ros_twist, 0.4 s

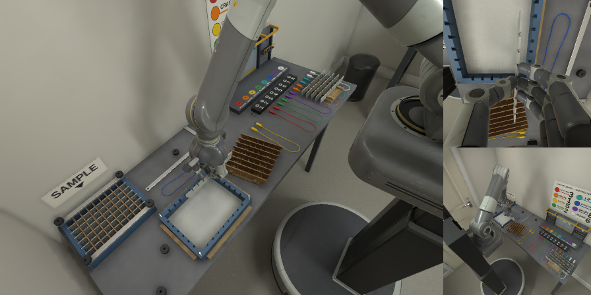R 502 269 908, 12 0 -99, 99 -6 12, 0, tips 0 -11 175, 30 10 178, 0 10 178, -30 10 178. Base. Camera 165 565 1556, 43 -47 -77, -79 -61 -7

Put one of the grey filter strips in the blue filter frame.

twist: {linear: {x: 0.041, y: 0.187, z: -0.029}, angular: {x: 0.01, y: 0.03, z: 0.01}}
gripper: {position: 0.000}
thumb: {thumb_x: 0.000, thumb_y: 0.000, thumb_z: 0.000}
index: {index_x: 0.000, index_y: 0.000, index_z: 0.000}
middle: {middle_x: 0.000, middle_y: 0.000, middle_z: 0.000}
ring: {ring_x: 0.000, ring_y: 0.000, ring_z: 0.000}
cmd_vel: {linear: {x: 0.000, y: 0.000}, angular: {z: 0.000}}
